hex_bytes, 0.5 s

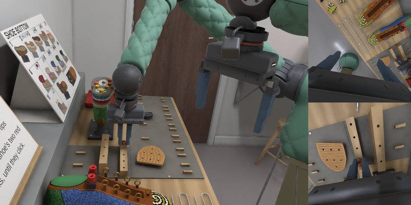R -52 471 764, 1 100 0, -99 1 -11, 13. L 157 206 461, 0 100 0, -74 0 68, 110. Camera 524, 4 40 92, 100 -10 0

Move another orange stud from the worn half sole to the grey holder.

80B7FB87E8008007FFFFF7FC7FF7FD8008007FF000
